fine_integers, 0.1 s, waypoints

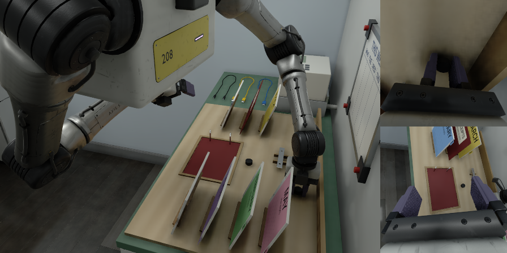R -92 275 285, 20 81 -55, 88 10 47, 94. L 314 302 29, 0 0 -100, 99 15 0, 25. Base. Camera 364 -507 721, -40 75 -52, 89 46 -2
-9196,27518,28500,-14319,-20533,-12605,9400,31401,30186,2909,20506,23784,-18,2477,0,0,0

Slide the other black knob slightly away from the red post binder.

-9142,27501,28575,-14255,-20630,-12605,9400,31371,30217,2906,20468,23767,31,3578,5,-22,1
